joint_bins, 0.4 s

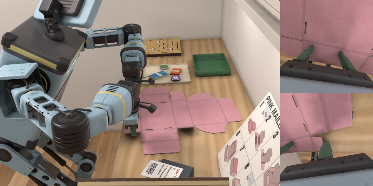R joints 122 52 -97 123 -89 76 -113, 426 -183 47, -1 16 -99, 7 -98 -16, 0. L joints 120 20 -100 111 85 -81 98, 417 32 15, 1 0 -100, 10 -100 0, 83. Torso joints 351. Base. Camera 577 -1160 764, -10 87 -48, 99 7 -8

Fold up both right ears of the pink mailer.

123 127 137 129 138 113 127 0 128 127 128 128 128 128 129 186 128 128 128 128
